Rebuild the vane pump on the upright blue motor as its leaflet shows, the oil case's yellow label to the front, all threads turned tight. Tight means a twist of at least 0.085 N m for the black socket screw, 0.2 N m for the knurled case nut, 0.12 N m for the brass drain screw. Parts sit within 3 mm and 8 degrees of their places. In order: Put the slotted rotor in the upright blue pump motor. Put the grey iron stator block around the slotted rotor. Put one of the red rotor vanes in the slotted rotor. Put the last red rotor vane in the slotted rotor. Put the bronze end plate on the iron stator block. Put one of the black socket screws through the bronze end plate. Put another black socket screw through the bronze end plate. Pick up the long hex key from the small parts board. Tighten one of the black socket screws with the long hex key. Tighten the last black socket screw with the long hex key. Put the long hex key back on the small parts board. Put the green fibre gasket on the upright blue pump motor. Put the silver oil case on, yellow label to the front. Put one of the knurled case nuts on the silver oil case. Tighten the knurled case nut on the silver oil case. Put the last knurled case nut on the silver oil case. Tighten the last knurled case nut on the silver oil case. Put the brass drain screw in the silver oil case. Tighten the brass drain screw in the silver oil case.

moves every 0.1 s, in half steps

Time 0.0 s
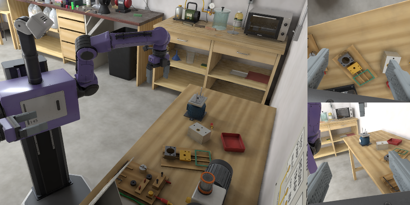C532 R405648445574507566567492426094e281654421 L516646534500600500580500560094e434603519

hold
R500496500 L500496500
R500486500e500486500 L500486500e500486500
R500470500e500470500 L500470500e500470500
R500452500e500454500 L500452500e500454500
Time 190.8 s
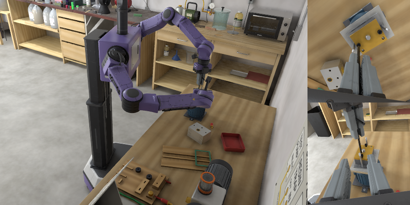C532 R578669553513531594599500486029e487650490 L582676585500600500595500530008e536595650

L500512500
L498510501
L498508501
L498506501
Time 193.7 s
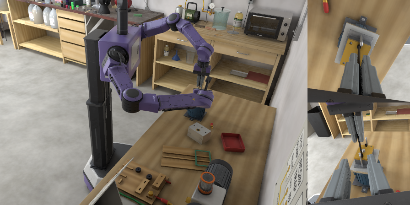C532 R578669553513531594599500486029e487650490 L582679585500600500409500542008e544605657

L498500501498646501500e504504505
L498500501500646500500
L500500500501644502500
L500500500501642502500
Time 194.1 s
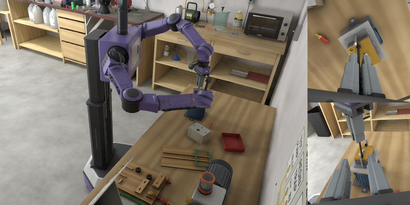C532 R578669553513531594599500486029e487650490 L582679585500600500474500597008e545606658

L500500500501628502500
L500498500498604501500
L498492501500556500500
L498486501500506500500
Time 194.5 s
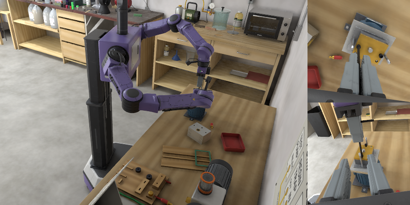C532 R578669553513531594599500486029e487650490 L582679585500600500528500596008e546607659

L500478500500458500500
L500476500500424500500
L500474500500394500500e489480496
L500474500502376499500
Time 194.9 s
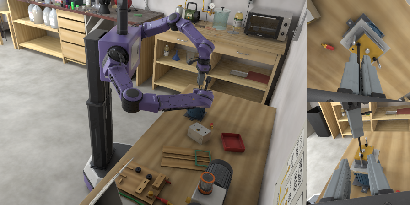C532 R578669553513531594599500486029e487650490 L582675585500600500491500600008e545605658

L500472500502364499500
L497474500500360500500
L500480500499360498500
L501490502499360498500
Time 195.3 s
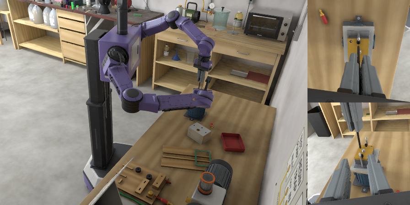C532 R577669553513531594599500486029e487650490 L582670585500600500415500553008e543602658

L501498502500360500500e492488494
L500500500500358500500
L500500500502358499500
L498500501502358499500
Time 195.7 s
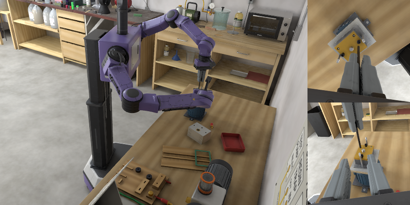C532 R578669553513531594599500486029e487650490 L582670585500600500404500471008e542600657

L498500501502360499500
L500498500499360498500
L500500500499358498500
L500500500500358500500e489488491
